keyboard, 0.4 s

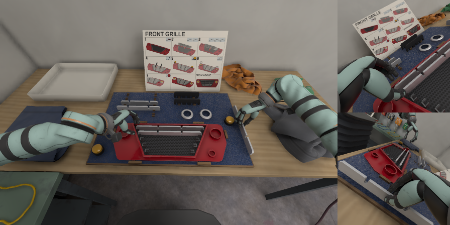R 314 490 328, -10 96 -27, -99 -10 2, 2, tips 13 31 105, 18 45 105, 4 46 105. L -126 430 275, 36 93 4, -17 11 -98, 30, tips 12 -18 104, 18 -61 105, 4 -61 105. Base. Head 0 41. Camera 540, 0 78 62, 100 0 0

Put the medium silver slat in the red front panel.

R> a22 r40 s5 e6 x2
